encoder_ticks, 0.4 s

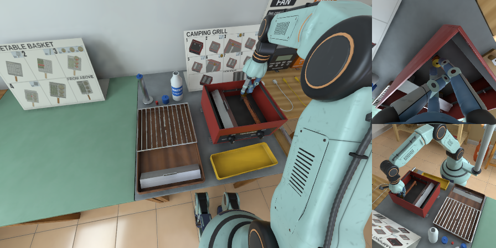R joints 8 25 76 1 68 148, 540 -77 123, 0 0 -100, -91 -40 0, 30, tips 0 34 130, 13 13 155, -15 8 155. Torso joints 191. Base. Head 0 57. Camera 47 210 576, 54 0 -84, 0 -100 0
2140,2332,2917,2065,2825,3728,30,0,34,130,13,13,155,-15,8,155,191,0,0,2048,2047,2701

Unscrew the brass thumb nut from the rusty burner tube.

2144,2340,2923,2067,2811,3909,30,0,34,130,13,12,155,-15,8,155,191,0,0,2048,2047,2701
